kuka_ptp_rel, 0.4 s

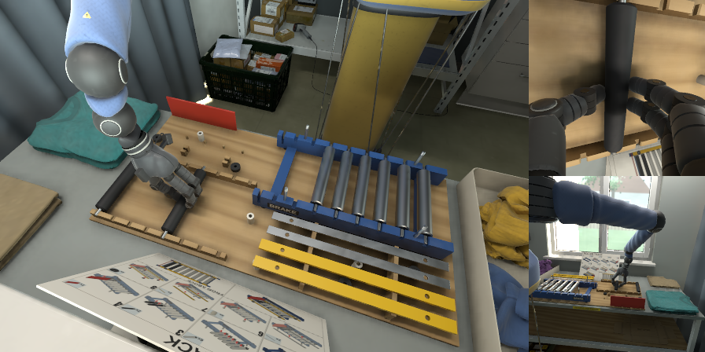R joints 89 57 -121 78 -49 22 30, 793 -524 41, 3 33 -94, 8 94 33, 26, tips 0 -25 176, 15 23 177, -15 23 178. Torso joints 823. Base. Camera 1105 -225 653, -57 -14 -81, -24 97 0

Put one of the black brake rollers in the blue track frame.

PTP_REL {A1 1.35, A2 0.80, A3 0.35, A4 1.26, A5 -1.43, A6 -0.22, A7 0.11}
GRIP(10.9)
SET_thumb({thumb_x 0.0, thumb_y 1.5, thumb_z -1.1})
SET_index({index_x 0.0, index_y -1.0, index_z 0.0})
SET_middle({middle_x 0.0, middle_y -1.5, middle_z -1.0})
